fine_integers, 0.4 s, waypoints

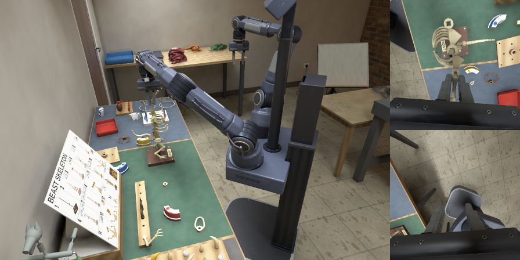R 281 -369 394, 0 -1 -100, -89 -45 0, 40. L 563 148 309, 0 0 -100, 89 46 -1, 13. Base. Camera -185 1118 849, 40 -76 -51, -90 -44 -5
28099,-36897,39394,26700,-16434,36,4035,56321,14802,30910,-16297,-26847,98,1297,0,0,0

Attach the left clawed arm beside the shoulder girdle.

28107,-36897,39393,26702,-16436,60,4035,56504,14797,29721,-15865,-26481,-174,0,2,0,0
